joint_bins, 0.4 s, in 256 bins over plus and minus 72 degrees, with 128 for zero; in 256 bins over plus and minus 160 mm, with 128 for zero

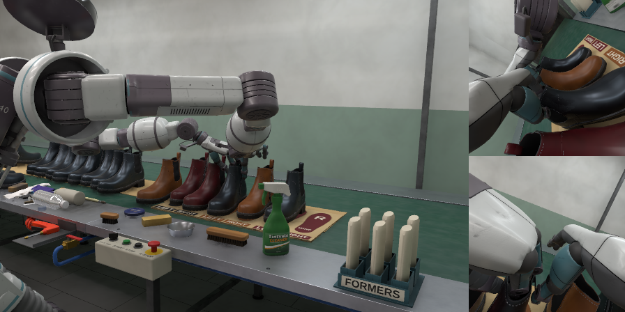R joints 122 36 -118 93 -2 -34 122, 935 -64 922, 48 32 -82, 84 8 53, 119, tips 22 -11 152, 30 127 154, 5 131 154. L joints 88 34 -64 96 56 -45 -16, 847 -8 902, 45 -6 -89, -36 90 -24, 1, tips 17 -50 152, 28 -69 154, 6 -74 154. Torso joints 422. Base. Camera -404 -1236 1253, 71 68 -16, 69 -72 1

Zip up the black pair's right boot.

134 142 124 144 126 127 124 255 126 125 127 128 128 128 128 128 128 129 128 128 128 129 127 128 10 126 135 129 127 123 129 128 125 128 130 128 128 128
